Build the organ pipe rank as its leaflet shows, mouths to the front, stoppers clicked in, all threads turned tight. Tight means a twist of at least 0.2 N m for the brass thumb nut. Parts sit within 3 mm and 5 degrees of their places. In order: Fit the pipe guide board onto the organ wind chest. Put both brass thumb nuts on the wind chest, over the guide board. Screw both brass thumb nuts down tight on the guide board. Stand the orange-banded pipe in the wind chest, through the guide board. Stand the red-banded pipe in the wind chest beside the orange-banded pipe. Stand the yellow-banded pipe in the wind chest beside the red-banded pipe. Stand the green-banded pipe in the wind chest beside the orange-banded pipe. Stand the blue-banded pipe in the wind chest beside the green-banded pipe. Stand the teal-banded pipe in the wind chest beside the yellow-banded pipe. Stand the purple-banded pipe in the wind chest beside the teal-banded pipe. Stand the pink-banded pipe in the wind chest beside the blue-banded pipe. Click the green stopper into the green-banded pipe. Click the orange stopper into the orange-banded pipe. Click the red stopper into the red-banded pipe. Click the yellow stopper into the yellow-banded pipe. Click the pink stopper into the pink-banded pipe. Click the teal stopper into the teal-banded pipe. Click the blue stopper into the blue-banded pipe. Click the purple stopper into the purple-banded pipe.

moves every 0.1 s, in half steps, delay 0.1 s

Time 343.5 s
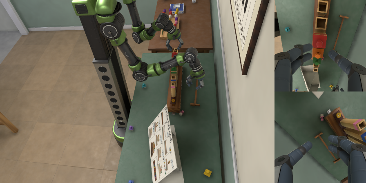C550 R548796494485599505426486565034t500474645i512525646m488525647e464773514 L525774566501600500599499486035t500527645i512475647m488475647e464776616

B501457499
B501450499
B500444499
B500439500
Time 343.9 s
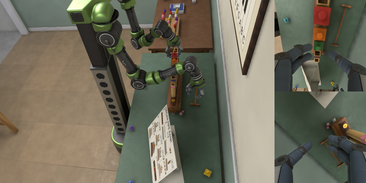C550 R544796472485599505426485565034t500474645i512525646m488525647e461773494 L522774544501600500599499485035t500527645i512475647m488475647e461776596

R498498502 L496498503 B501436500
B501434500
B500434499
B500435499
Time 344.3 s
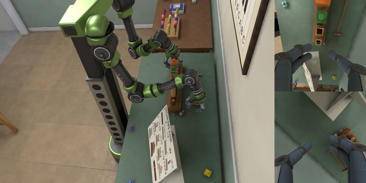C550 R540796446486599505426486565034t500474645i512525646m488525647e457773467 L518774518501600500599499485035t500527645i512475647m488475647e457776569

B500438499
B501442500
B501448500
B500456500
